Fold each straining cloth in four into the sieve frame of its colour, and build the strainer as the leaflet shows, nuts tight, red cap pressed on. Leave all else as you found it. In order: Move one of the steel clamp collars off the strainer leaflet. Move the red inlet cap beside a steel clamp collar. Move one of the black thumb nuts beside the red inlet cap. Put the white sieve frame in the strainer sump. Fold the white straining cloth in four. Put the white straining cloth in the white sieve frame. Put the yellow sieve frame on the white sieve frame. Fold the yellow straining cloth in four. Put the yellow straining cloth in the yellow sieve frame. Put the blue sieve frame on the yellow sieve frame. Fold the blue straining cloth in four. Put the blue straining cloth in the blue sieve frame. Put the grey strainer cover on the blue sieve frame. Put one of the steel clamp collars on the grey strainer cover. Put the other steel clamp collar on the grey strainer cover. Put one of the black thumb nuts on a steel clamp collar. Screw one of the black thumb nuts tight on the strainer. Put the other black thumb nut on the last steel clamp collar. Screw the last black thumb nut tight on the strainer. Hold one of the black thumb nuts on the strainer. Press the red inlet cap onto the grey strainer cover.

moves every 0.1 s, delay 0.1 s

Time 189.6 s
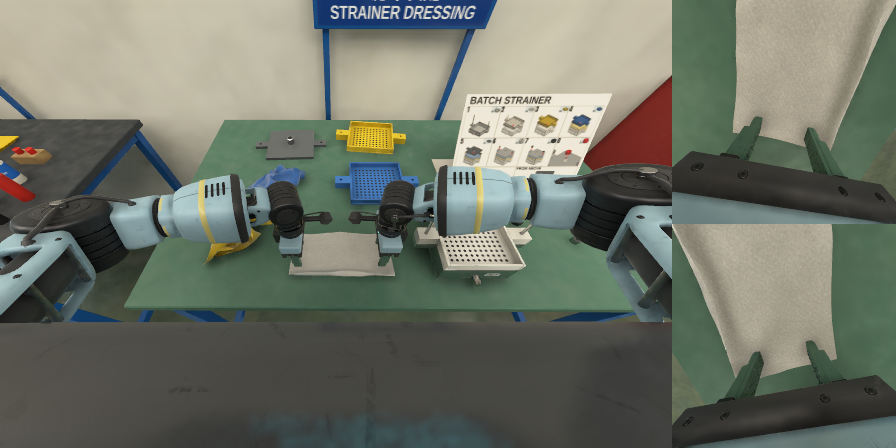C555 R534647326500600500500500600060e600562299 L475647325500600500500500400060e406575296 E500554

R501501496 L500502495
R500501496 L499501495
R500501495 L499501495
R500501495 L500501496
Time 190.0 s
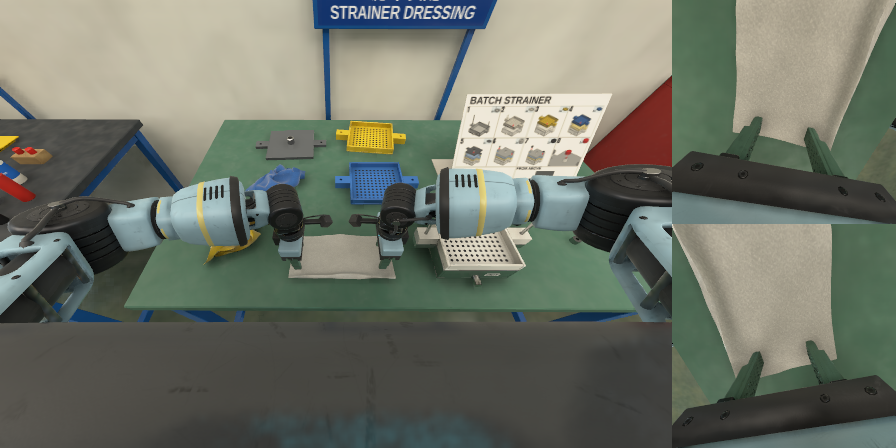C555 R534647324500600500500500600060e600563299 L475647324500600500500500400060e405575296 E500554

R500502495 L500502496
R500501496 L500501495
R500501495 L500501495
R500501495 L500502495
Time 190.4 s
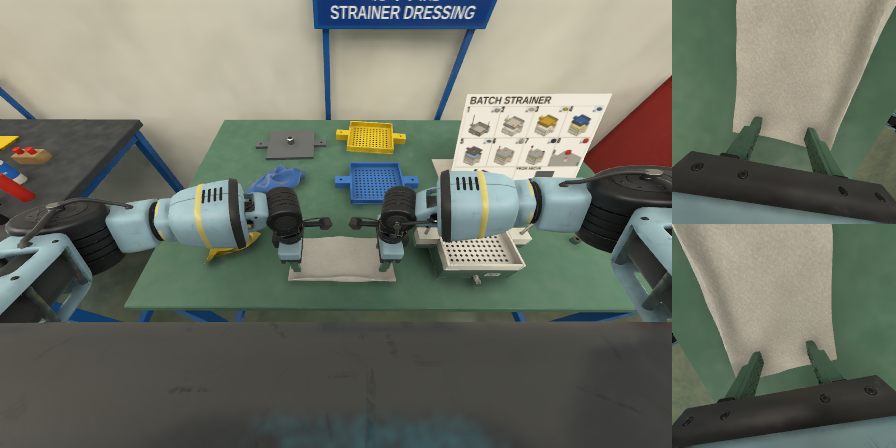C555 R534647323500600500500500600060e601563298 L475647322500600500500500400060e405575295 E500554

R500501496 L500501495
R500501496 L500501495
R500501496 L500502497
hold
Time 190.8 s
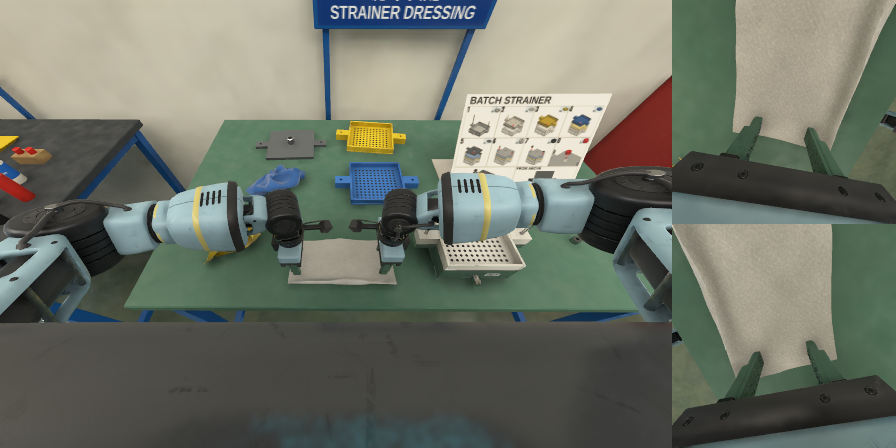C555 R534647321500600500500500600060e601563298 L475647320500600500500500400060e404576295 E500554

L499501499
hold
hold
hold
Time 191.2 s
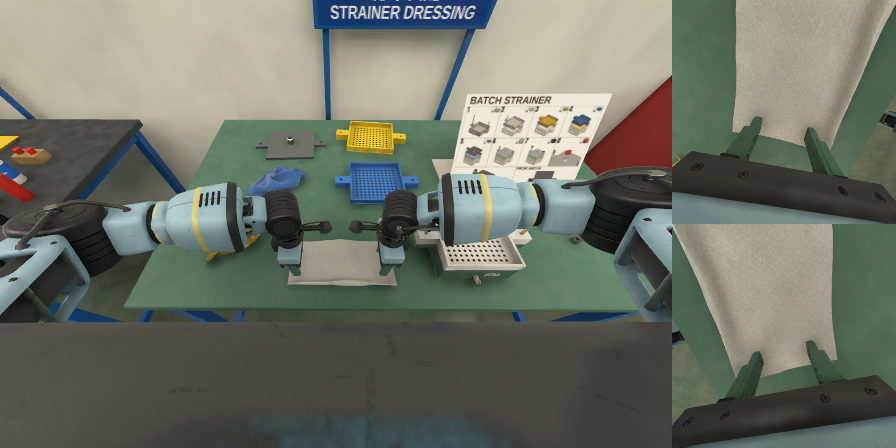C555 R534647320500600500500500600060e602563298 L475647320500600500500500400060e404576295 E500554

R500501502 L500501502
R500501505 L500501505
R500501508 L500501507
R500501509 L500501509
R500501509 L500501509
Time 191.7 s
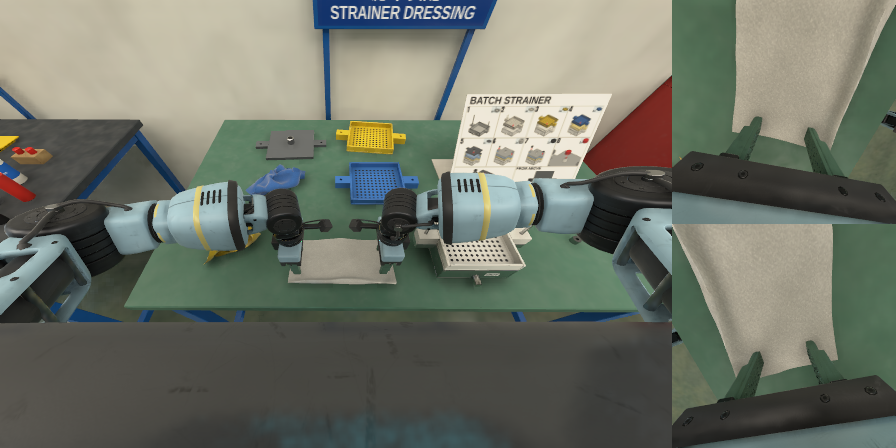C555 R534647322500600500500500600060e601563298 L475647321500600500500500400060e405576295 E500554

R500501509 L500501509
R500501509 L500501509
R500501509 L500501509
R500501509 L499501509
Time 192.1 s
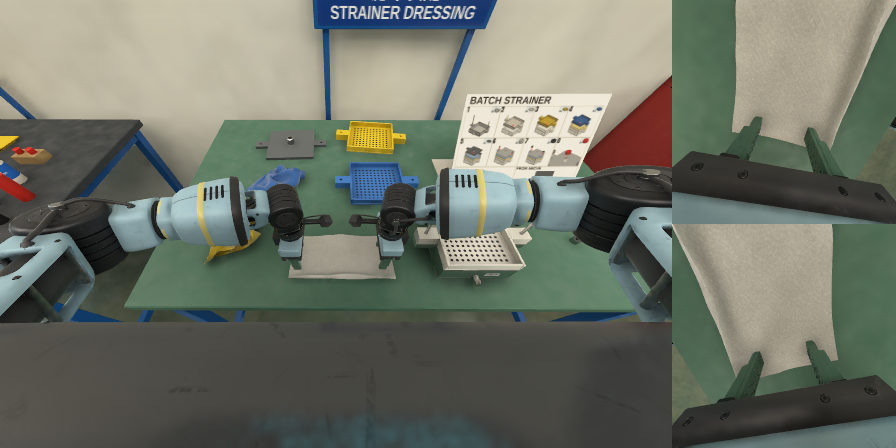C555 R534647325500600500500500600060e600563299 L475647324500600500500500400060e406576296 E500554

R500501509 L499501509
R500501509 L500501509
R500501509 L500501509
R500501507 L500500507
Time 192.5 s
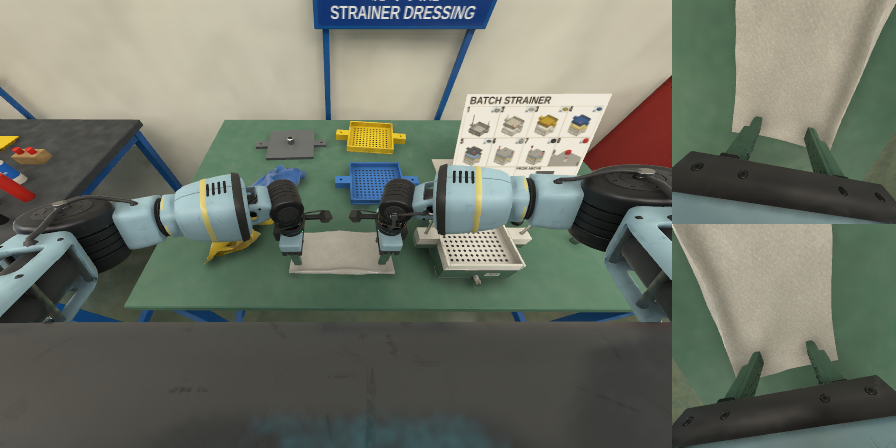C555 R534647329500600500500500600060e599563299 L475647328500600500500500400060e407575296 E500554

hold
L500501502
hold
hold
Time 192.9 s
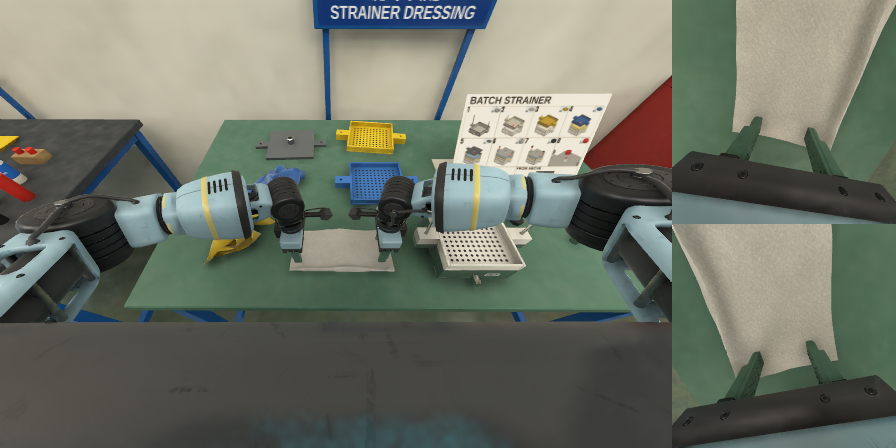C555 R534647330500600500500500600060e598563300 L475647329500600500500500400060e408575297 E500554

hold
R500495501500500500493 L500495501500500500493
R500488501 L500488501
R499479501 L500479500501499500493
R499475501500501500492 L500475498501498500492
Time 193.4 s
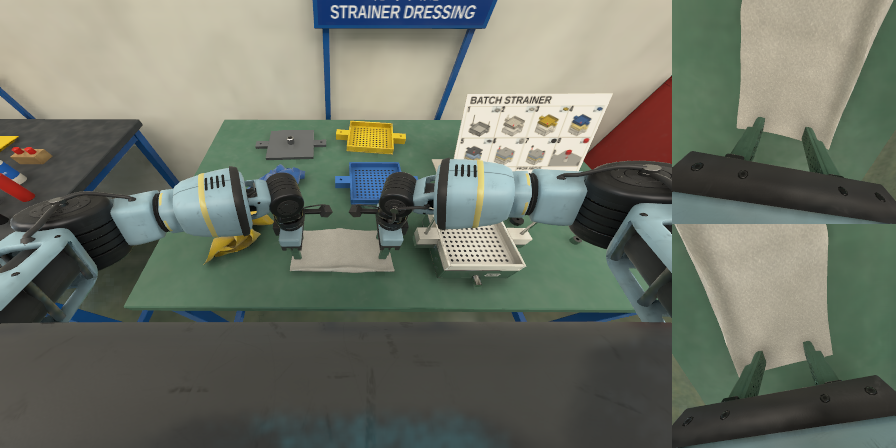C555 R534644330500600500500500600053e599562299 L475644329500600500500500400047e407574297 E500554

R497476503500505499500 L502476497500495499500
R496481505499509499500 L503481496500490499500
R494487508499513499500 L504488493500486499500
R494492510499516498500 L505493491501483498500
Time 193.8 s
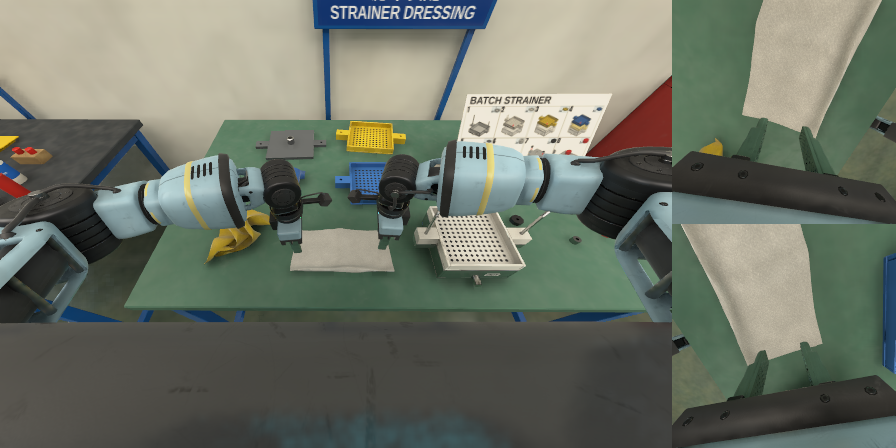C555 R533634332501600499513501599045e598557301 L476634327501600501514501401045e405571297 E500554

R492494510499517498500 L505495490501482498500e497500498
R492494510499518498500 L505496490501482498500e497500498
R493494510499518498500 L505495491501482497500
R494496510499518498500 L505496490500482497500
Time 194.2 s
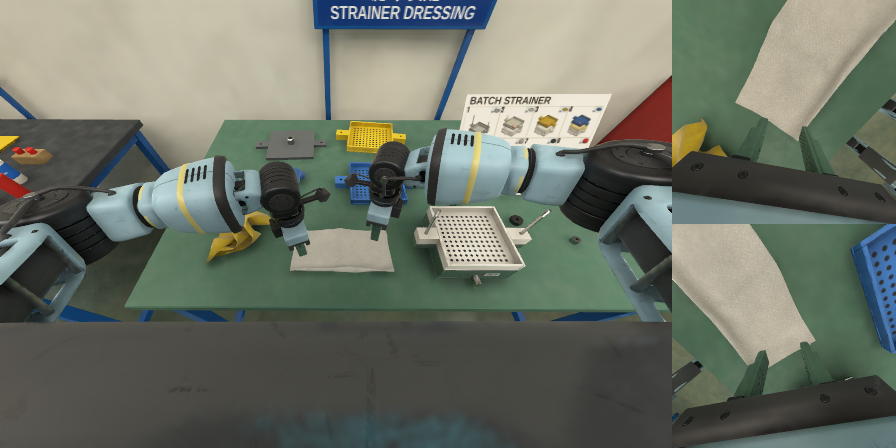C555 R529632337504600497539502592045e592556303 L479632323504600504541502409045e404571296 E500554

R493495510500518498500 L505495491501482498500
R492494510500517498500 L505496491501482498500
R492494510499517498500 L505496490501482498500
R492496509499518498500 L505495490501482498500
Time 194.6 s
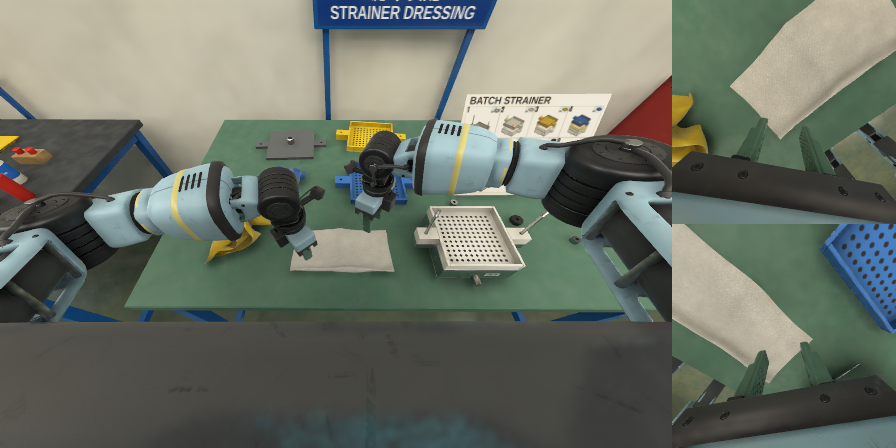C555 R526629341506600494562501579045e586556305 L481630319505600507564502423045e403573295 E500554

R491498507499518498500 L506495491501482498500
R489501504498517498500 L507497492501482498500
R487504501497517498500 L510500494501482498500e507504502
R485507498497517498500 L514503496502482498500
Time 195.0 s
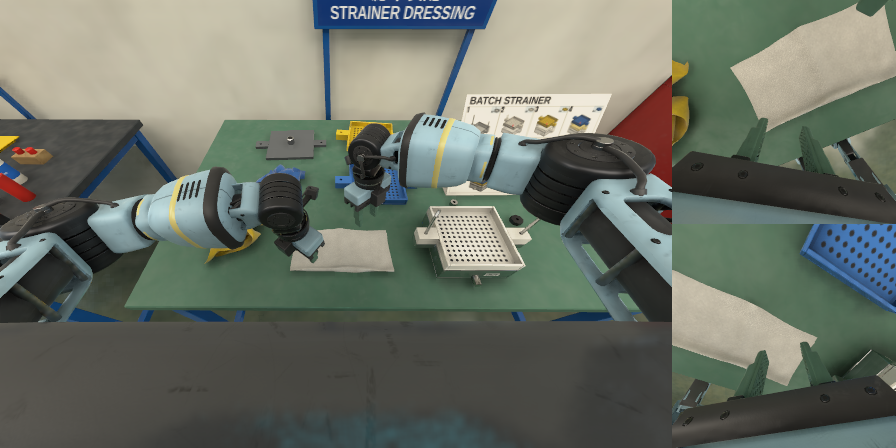C555 R522629343507599490579501562045e581556306 L483628316506599510581501441045e404575295 E500554

R484509496497517499500 L518506499503483498500
R485509496497517499500 L521509500503483499500
R485508497496518499500 L523510500503482499500
R484509496496518499500 L523510500504482499500
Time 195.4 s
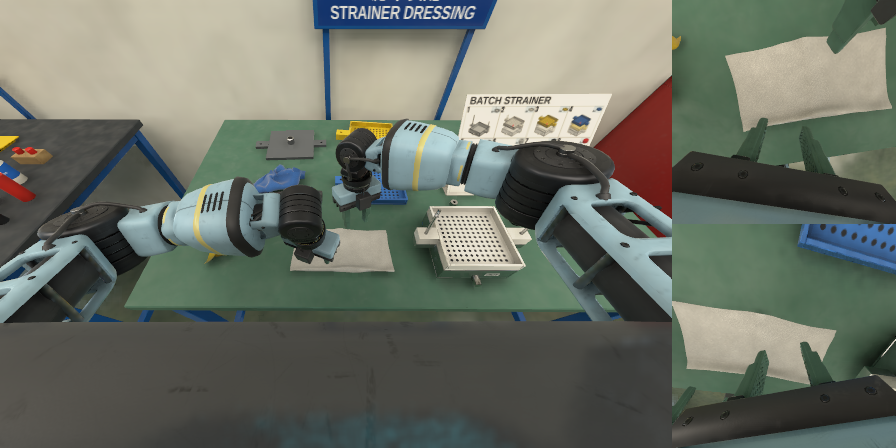C555 R515633342505598483593502536045e572561307 L493632315504599516595501468045e414580297 E500554

R483509496497517499500 L522510501504482499500
R484508497497516499500 L521510501504483499500
R486507497497515499500 L519509501503485499500
R489506498498512499500 L515507501503488499500
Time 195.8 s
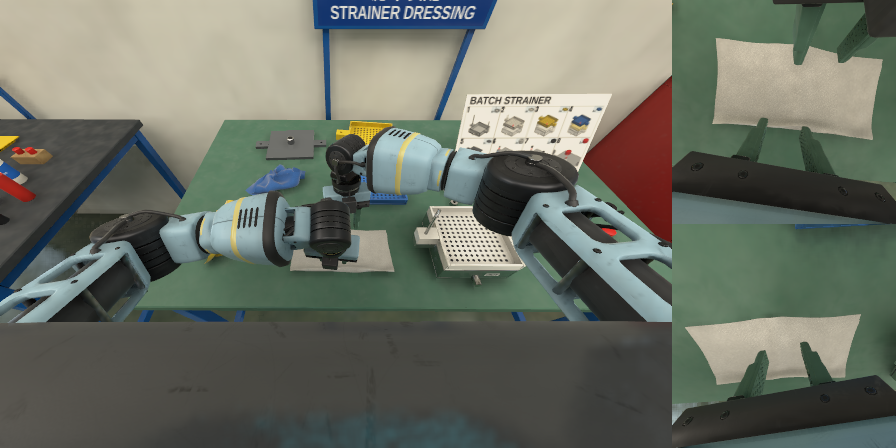C555 R508636340502597477599501514045e567563307 L501636316501598522600501491045e423585297 E500554

R492504499499508499500 L510505501502491499500
R495502499499505499500 L507503500501494499500e508501501
R497501499499503500500 L504501500
hold
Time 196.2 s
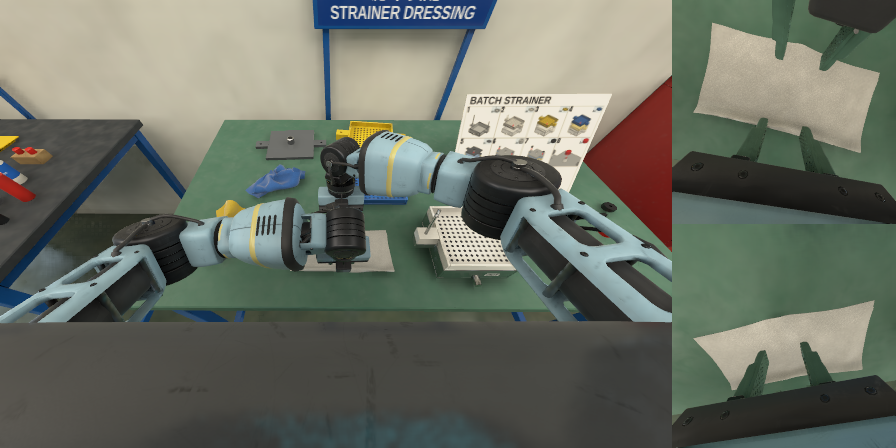C555 R505637340501597475600500503045e563565306 L505637316499597525600500503045e429587297 E500554

hold
hold
R501502500 L500502500
R501504499 L500505500
R501507498 L500507501
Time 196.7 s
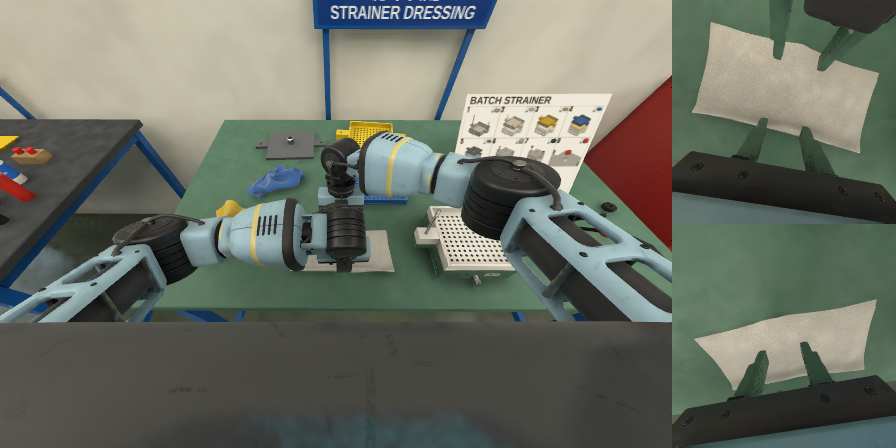C555 R505638340500597475600500502045e563565306 L505638316499597525600500503045e429587297 E500554

R500509498 L500509501
R500511497 L500511502
R500512497 L500512502500501500500
R501511497 L500511501
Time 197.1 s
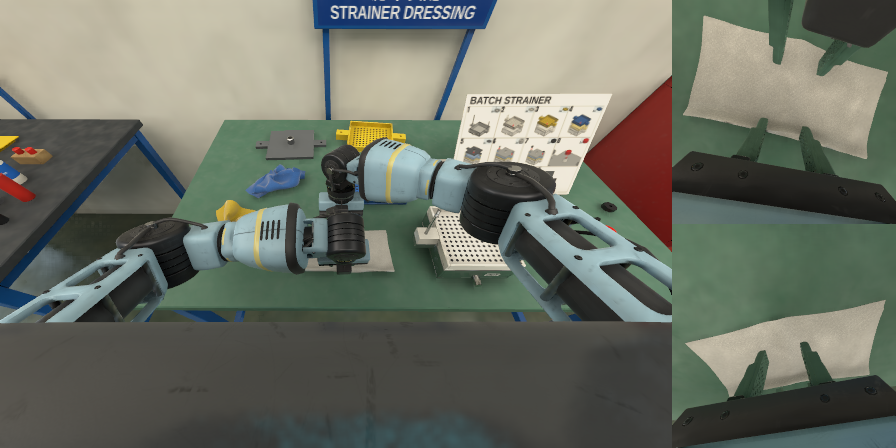C555 R506643338500597475600500502045e563568305 L506643317499597524600500502045e429589296 E500554

R501509498501499500500 L499509501
R501506499 L500506501
R500504499 L500504501
hold
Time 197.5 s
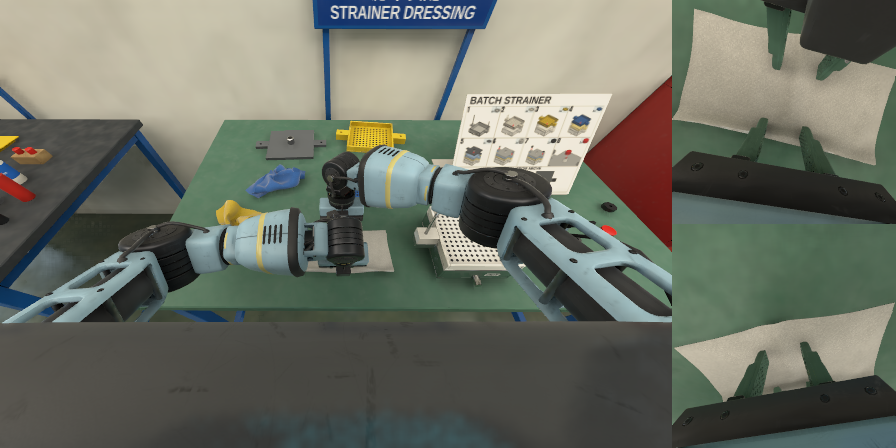C555 R506646338501597476600500503045e563569305 L505646317499597524600500502045e429590295 E500554

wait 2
R500501500 L500501500
R500502500 L500502501
R500504499 L500503501
R500504499 L500503501
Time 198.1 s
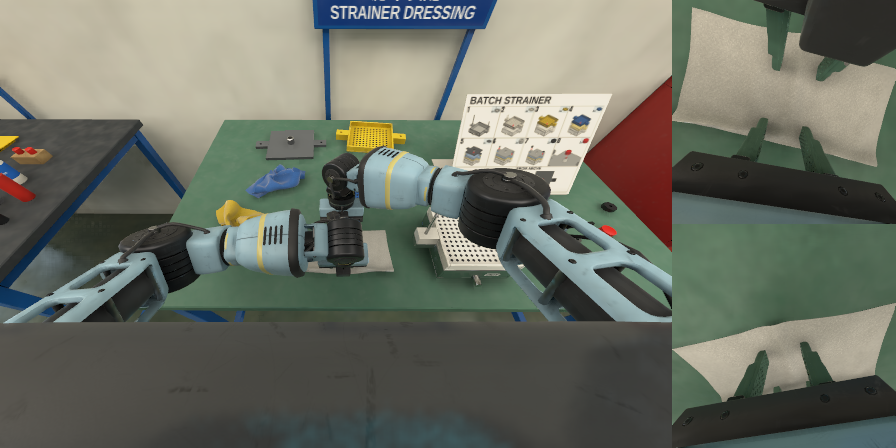C555 R506646338501597476600500503045e563570305 L505647317499597524600500502045e429590295 E500554

R500503499 L500503500
R500504499 L500504501
hold
hold
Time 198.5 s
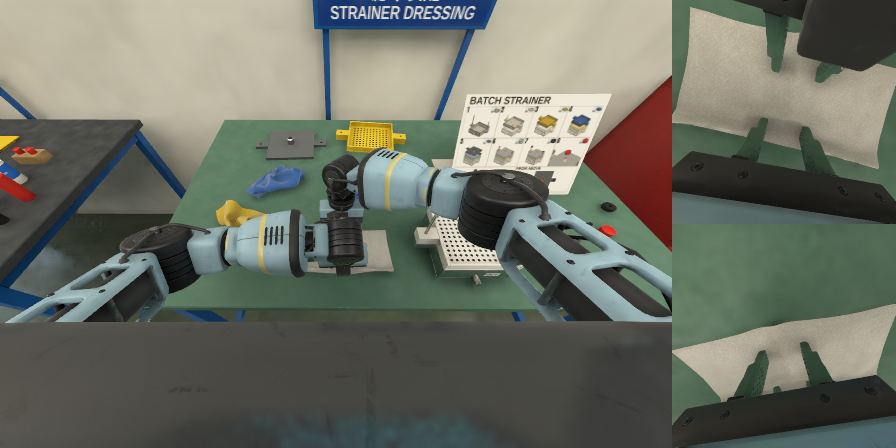C555 R506647338501597476600500503045e563570305 L505647318499597525600500502045e429591295 E500554

hold
R500503499
hold
L500503500
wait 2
R500503499499500500493 L500503500500500499493
hold
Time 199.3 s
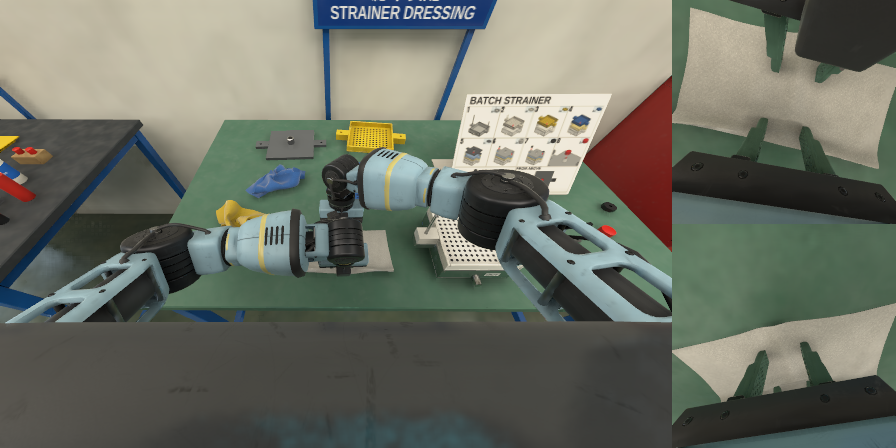C555 R506647338501597476600500503044e562570305 L505647318499597525600500502043e429591295 E500554

R500502499500500500493
R501503500500500500493 L500504501500500500493
R501503500
R500503500500500500493 L500503500500500500493
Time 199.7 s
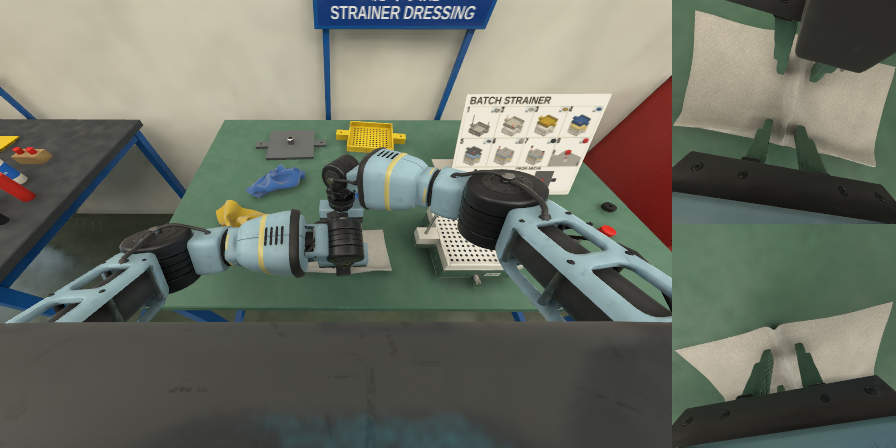C555 R506647338501597476600500503031e563570305 L505647318499597525600500502032e429591295 E500554

hold
R501503500500500500493 L500504500499500499493
hold
R501503500499500500493 L500504500500500500493
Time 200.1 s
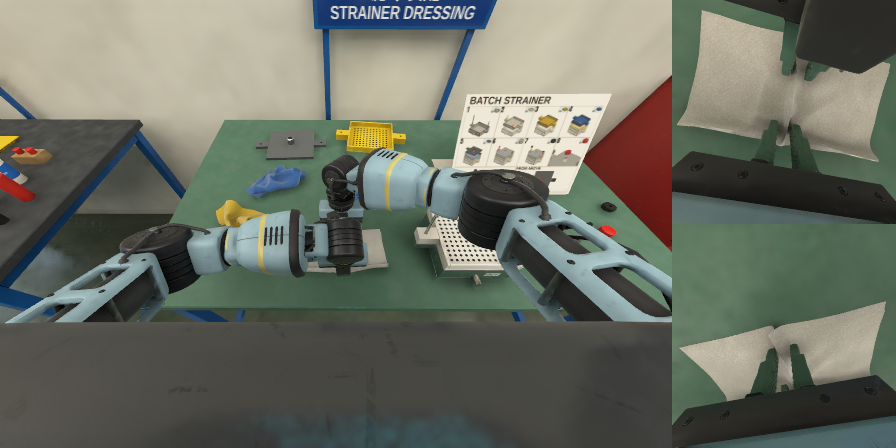C555 R506647338501597476600500503018e563570305 L505647318500597525600500502019e429591295 E500554

hold
R500504499500500500496 L500503500500500500495
hold
R501503500500500500497 L500504500499500500497
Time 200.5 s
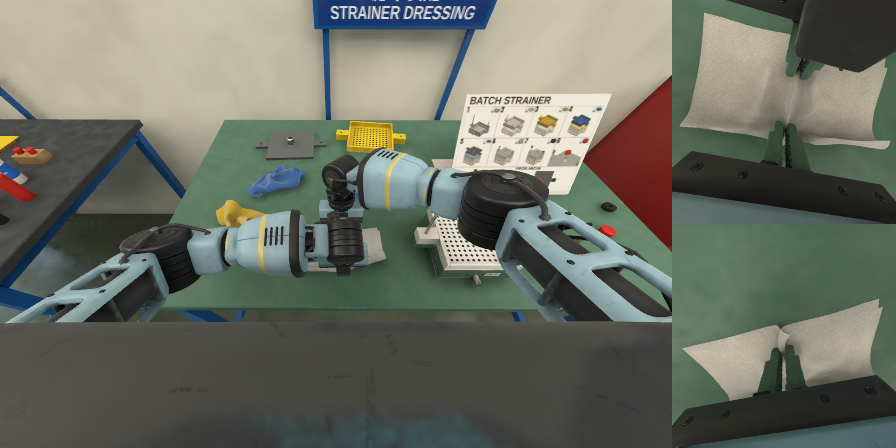C555 R506647337501597476600500503007e563570305 L505647318499597525600500502006e429591295 E500554

hold
hold
L499504500500500500500
R501504500499500500497 L499504500500500500497
hold
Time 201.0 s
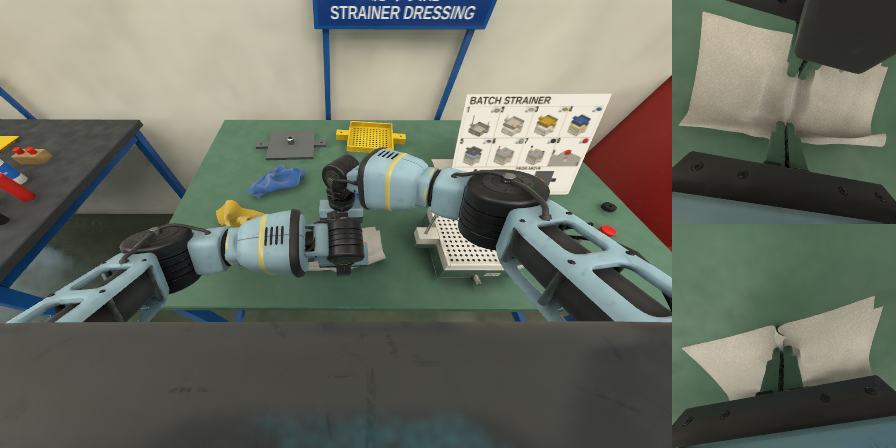C555 R506647338500597476600500503002e563570305 L506647318500597525600500502002e429591295 E500554

hold
R501503500
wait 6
R500504500
hold
hold
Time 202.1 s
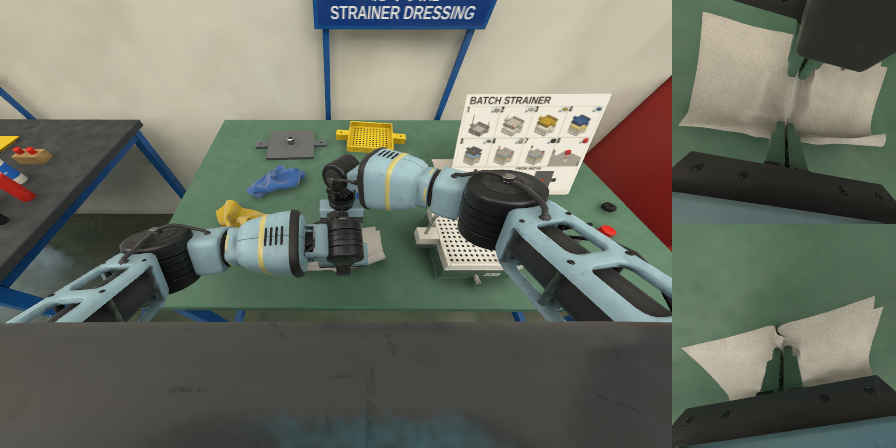C555 R506647338500597475600500503002e562570305 L506647318500597525600500502002e429591295 E500554

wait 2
R501502500 L499503500
R501500500 L499501500
R500497500 L499498500
R500493500 L500494500
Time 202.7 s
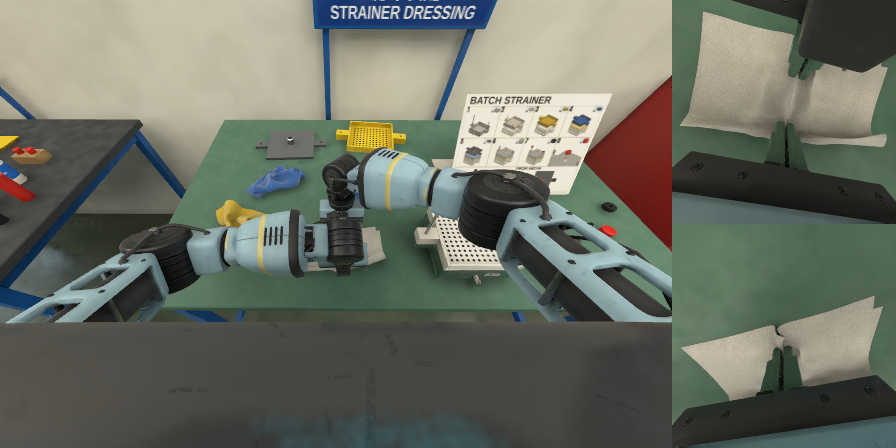C555 R506647337500597475600500503002e563570305 L505647318500597525600500502002e429591295 E500554

R500490500 L500490500
R500489500 L500489499
R500489501 L500489499
R501489501 L500489499
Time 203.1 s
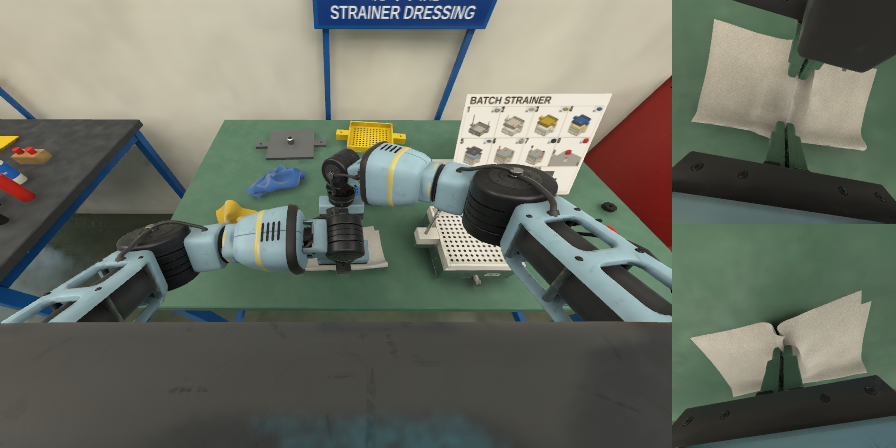C555 R506642337500597475600500503002e564568306 L505642317500597525600500502002e429589296 E500554

R501489500 L500489499
R500489500 L500489499
R500488501 L500489499
R500489501 L500490499
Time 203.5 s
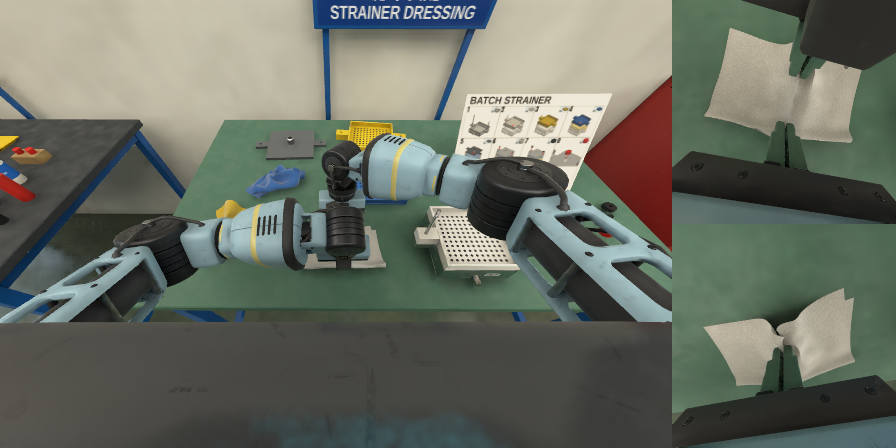C555 R506637337500597475600500503002e566565306 L505637317500597525600500502002e429587297 E500554

R500491501 L500491499
R500493501 L500493499
R500495501 L500495499
R500497501 L500497499
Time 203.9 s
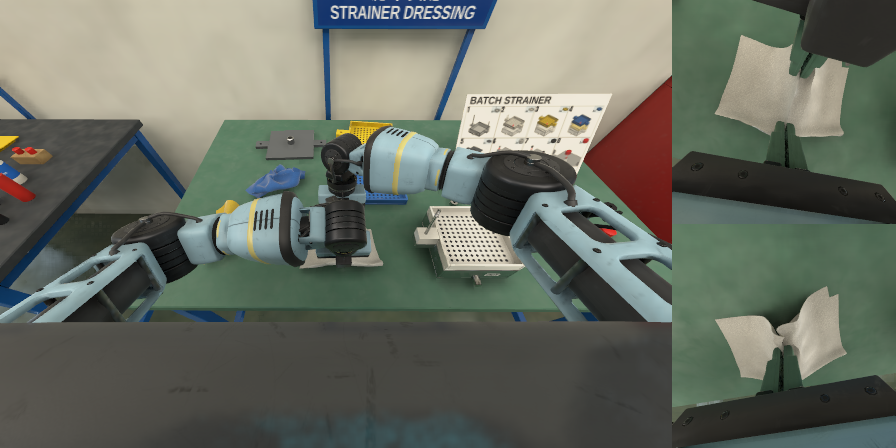C555 R506633337500597475600500503002e566563307 L505633317499597525600500502002e429586298 E500554

R501498501
hold
hold
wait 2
R500497501 L501496499
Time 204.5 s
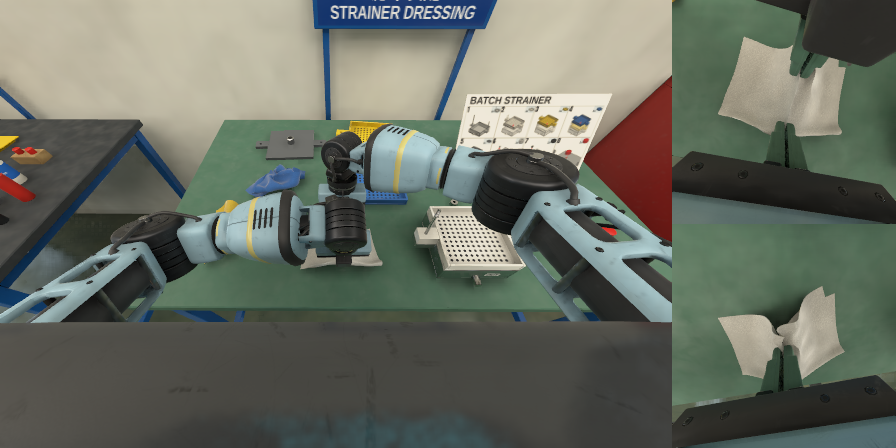C555 R506633337500597475600500503002e566563307 L505633317499597525600500502002e429586298 E500554

R500492501 L501492499
R500485501 L500486500e500491504
R501481500 L500482500e500489506
R500477500 L500477499e501488506
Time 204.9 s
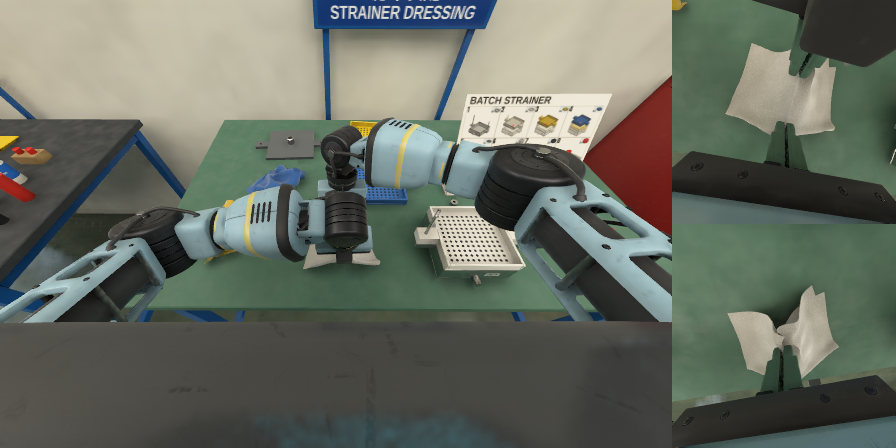C555 R506628337500597475600500503002e567561307 L505628317500597525600500502002e429584299 E500554

R500475500 L500475499e502488506
R500472501500501499500 L500473500500501500500e501481508
R501474501 L500474501e499474510
R501475501500503500500 L499475502499502500500e497470510
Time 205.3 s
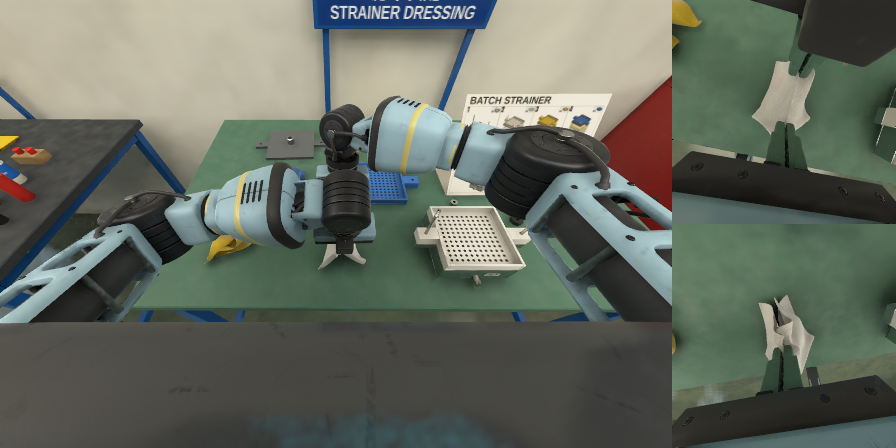C555 R506616337501597475600500502002e569554308 L505616318500597525600500501002e429575303 E500554

R502476501500504500500 L499476502499504500500e496471508
R502478502500505500500 L499478503500506500500e496478506
R502479502500507500500 L498479504500507500500e496484503
R503481502500509500500 L497481505500508500500
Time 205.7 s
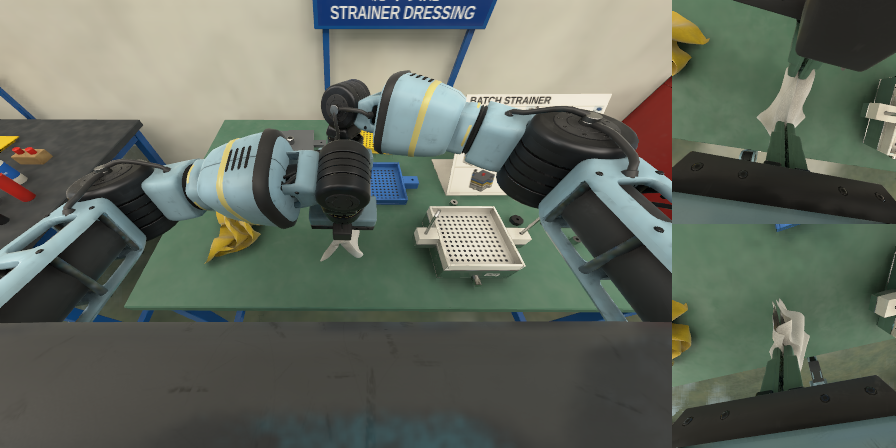C555 R506607338499597476600500495002e570550308 L505607319501597525600500494002e428566305 E500554

R503481503500510500500 L498481506500510500500
R504485503499511500500 L497484507500512500500
R505484504500512500500 L497484508500512500500
R504484504500512500500 L497484508500512500500
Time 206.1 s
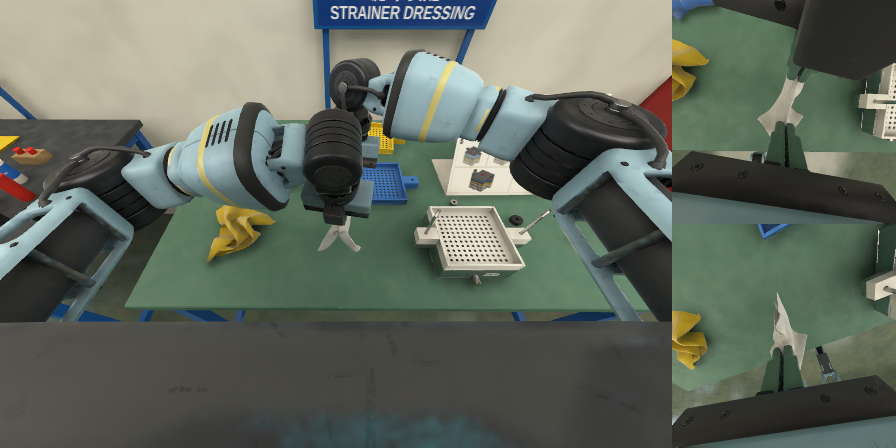C555 R508598340495597476597500477002e574545308 L503599322506597524597500477002e425560306 E500554

R504485504500512500500 L497485507500513500500
R505485505500513500500 L496485507500513500500
R505484504500513500500 L496485507500512500500
R504484504500513500500 L497484507500512500500
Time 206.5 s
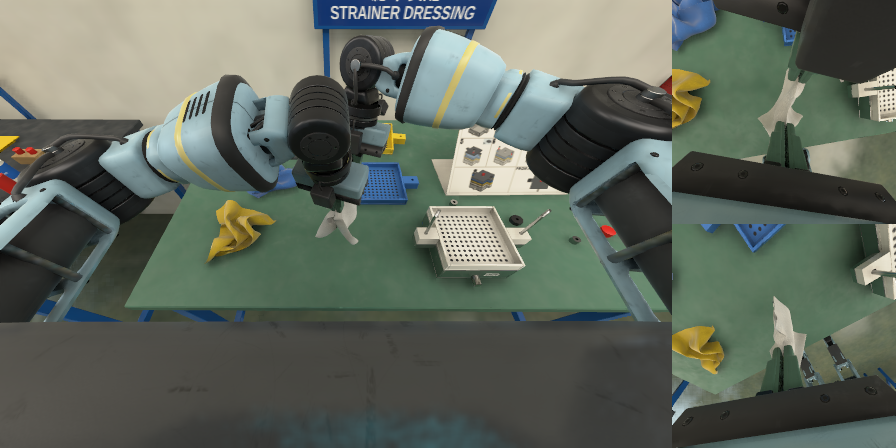C555 R510592342491597478592500461002e576543307 L502593325510597522592500460002e422557306 E500554

R504485504500512500500 L497484508501512500500
R504486504500512500500 L497485508501513500500
R504486504500513500500 L497487508500513500500
R504486504500513500500 L498487508500512500500
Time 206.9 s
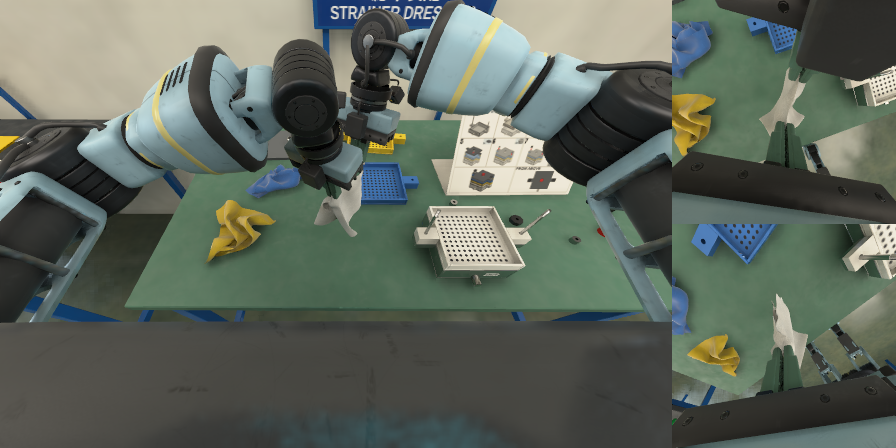C555 R512585344486597480582500442002e580538307 L501585328515597520581500442002e419553306 E500554

R504487503500512500500 L498487508500512500500
R504488503500512500500 L498488508500513500500
R504489503500512500500 L499488509500513500500
R504489503500513501500 L499489510500512500500
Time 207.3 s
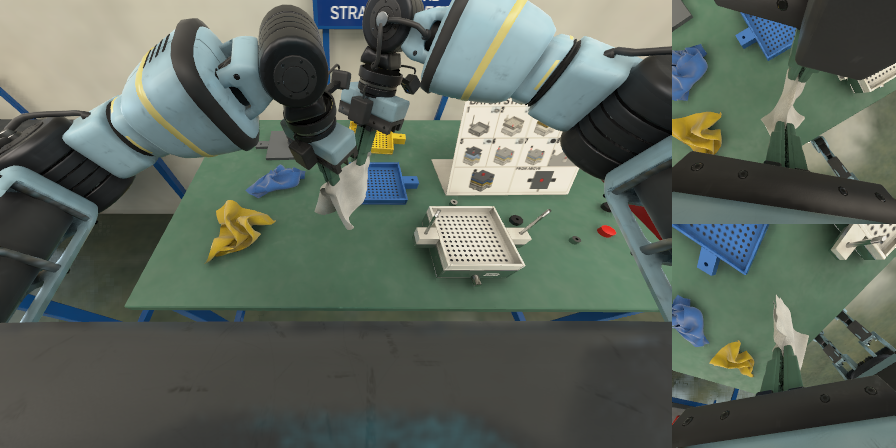C555 R514580345483597483571500430002e582536306 L500581332518597517570500429002e419551306 E500554

R503489502500513501500 L499490510500512500500
R503490502500512500500 L500490510500512500500
R503491502500512500500 L500490510501513500500
R504491503500513500500 L500490509501513500500
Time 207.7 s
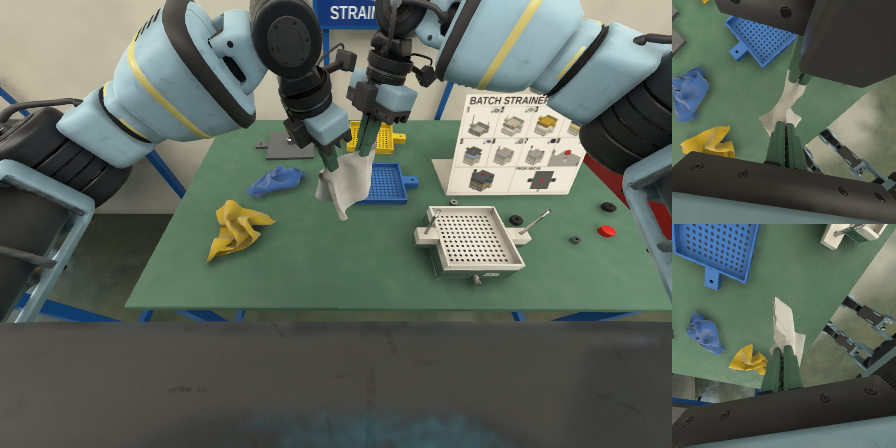C555 R515576346480597486557500418002e585534305 L500576336521597513556499417002e419549306 E500554

R504490503500513500500 L500490509500512500500
R504489502500512500500 L499490510500512501500
R504490502500512500500 L499491510500512500500
R503490502499513500500 L500490510500512500500
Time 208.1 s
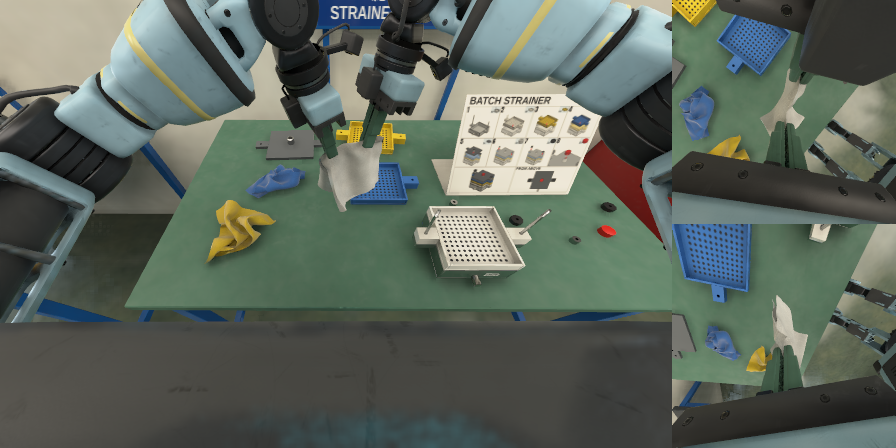C555 R517571347477597491538500407002e588531303 L500571341523597509537500407002e421546306 E500554

R503491503499512500500 L500490510500512500500
R503492503500511500500 L499491508501511500500
R503493502500509500500 L499494506501509500500
R502495501500506500500 L500496505500506500500e502493500
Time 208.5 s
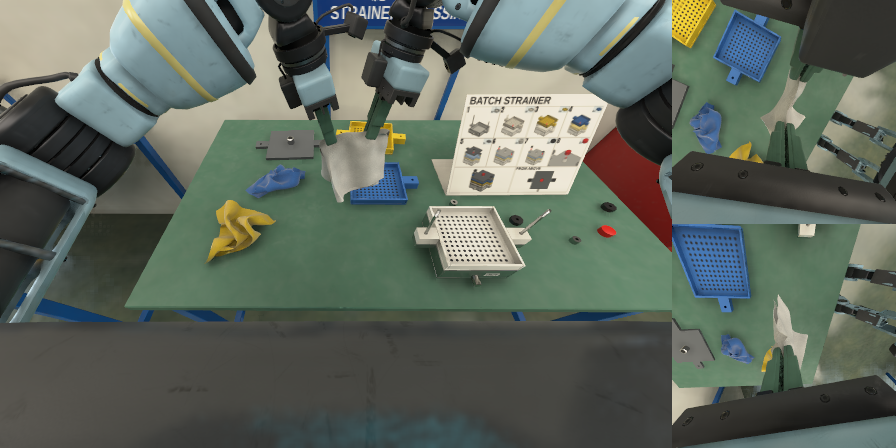C555 R518568348476597494523500403002e589529303 L499568344524597506523500403002e423544307 E500554

R501497501500504500500 L500497503500504500500e503494501
hold
R500499500
hold
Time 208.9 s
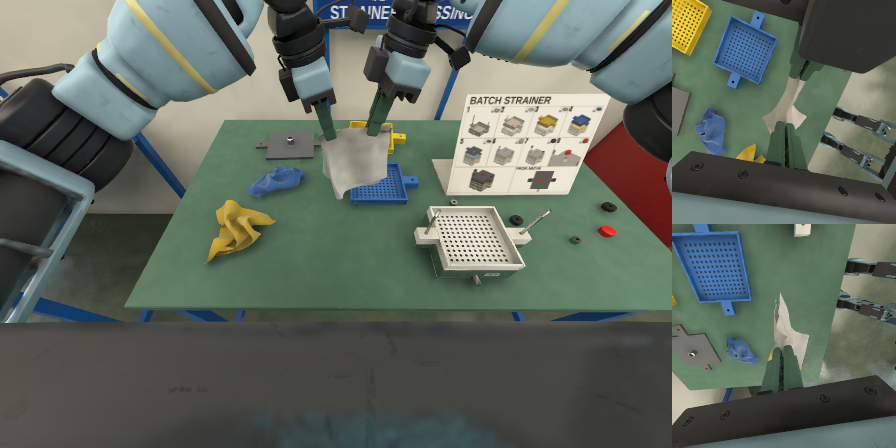C555 R519566348476597495518500402002e590528302 L499567345524597504518500402002e424543307 E500554

hold
hold
hold
hold
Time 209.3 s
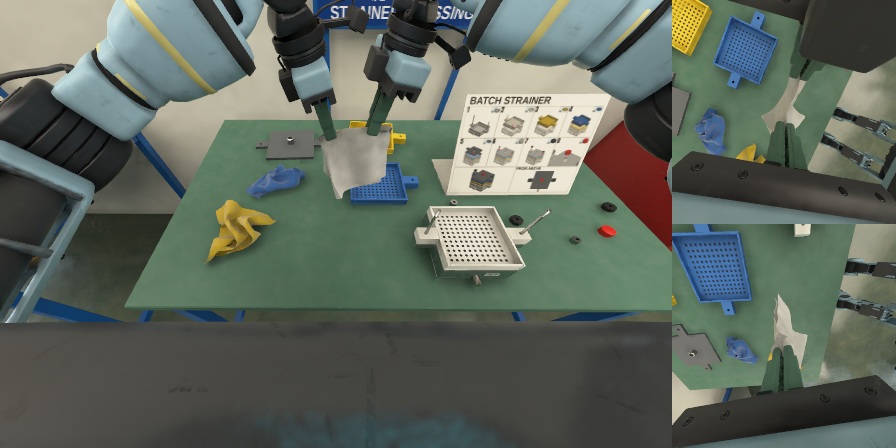C555 R519566348476597495519500402002e590528302 L499567345524597505518500402002e424543307 E500554

hold
hold
hold
hold
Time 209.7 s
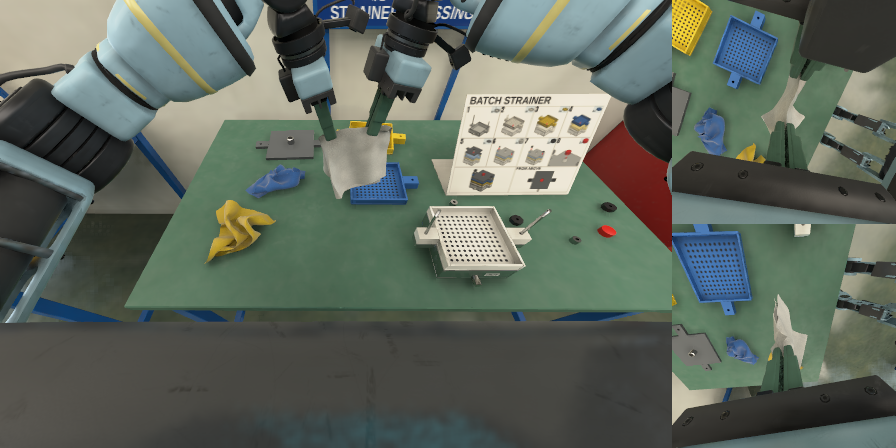C555 R519566348476597495519500402002e590528302 L499567345524597505518500402002e424543307 E500554

hold
B500498499
B501494498
B502489495
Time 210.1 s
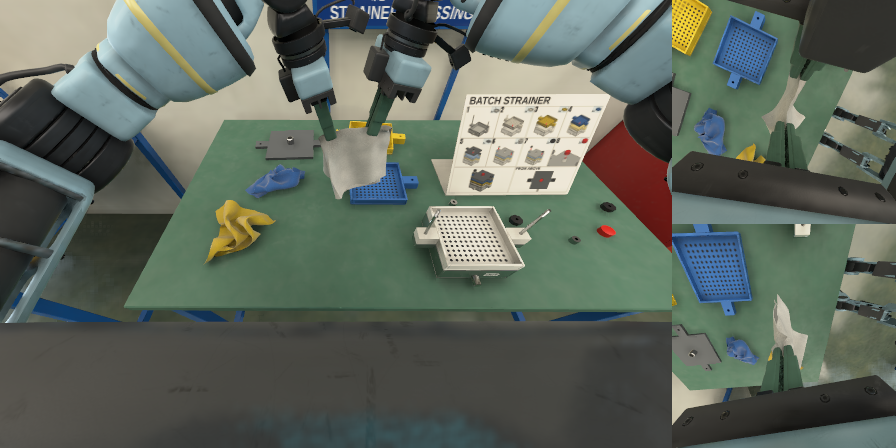C555 R519566348476597495519500402002e590528302 L499567345525597505518500402002e425543307 E500554

L502500501 B502484493
B503480491
B503476489
B504472487
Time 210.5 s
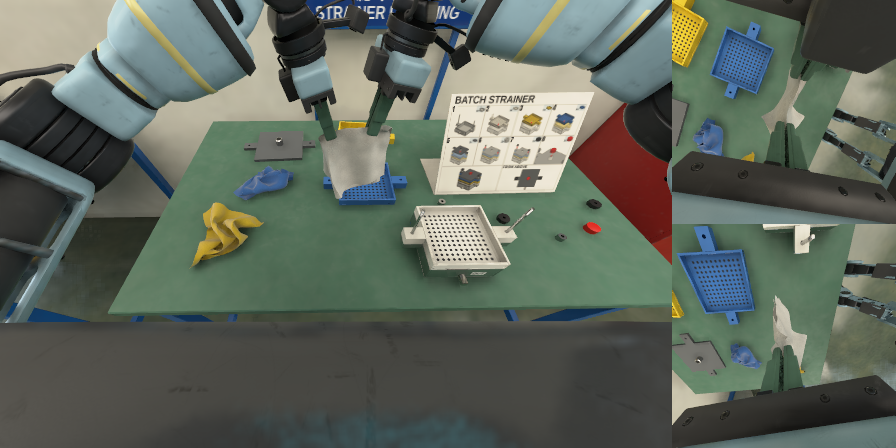C555 R519566348476597495519500402002e590528302 L499567345525597505518500402002e424543307 E500554

B504469486
B504466485
B504464484
B505463484
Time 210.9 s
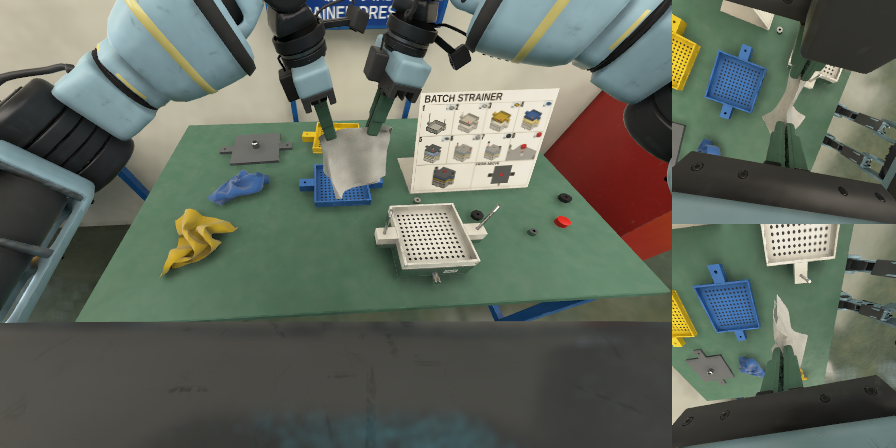C555 R519566348476597495519500402002e590528302 L499567345524597504518500402002e424543307 E500554

B505463484
B505464483
B505465484
B504467485
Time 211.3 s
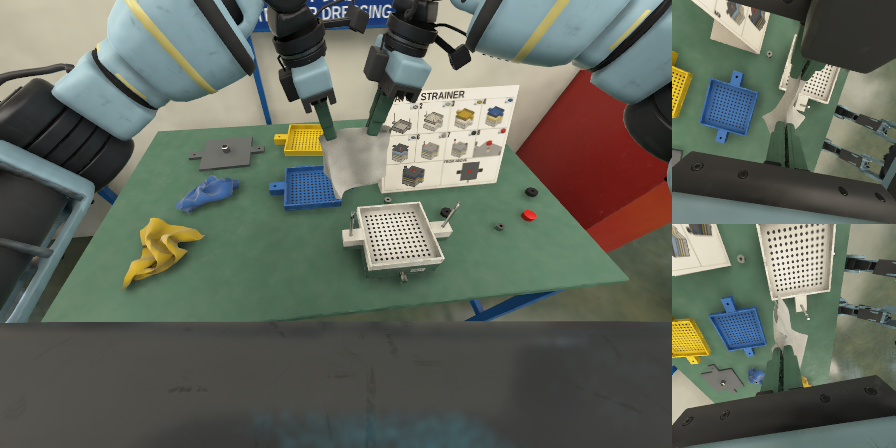C555 R518566348476597495519500402002e589528302 L499567345524597504518500402002e424543307 E500554

B504469486
B504472487
B503475489
B503479491
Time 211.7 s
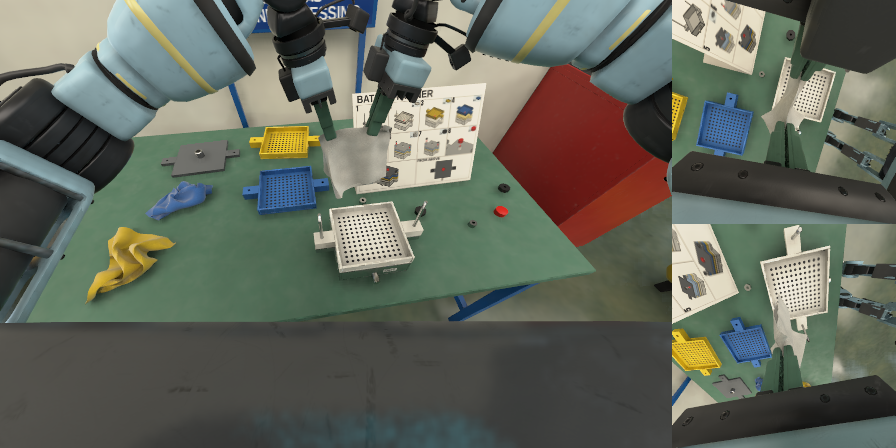C555 R518566348476597495519500402002e589528302 L499567345524597504518500402002e424543307 E500554

B502484493
B501489495
B501494497
hold
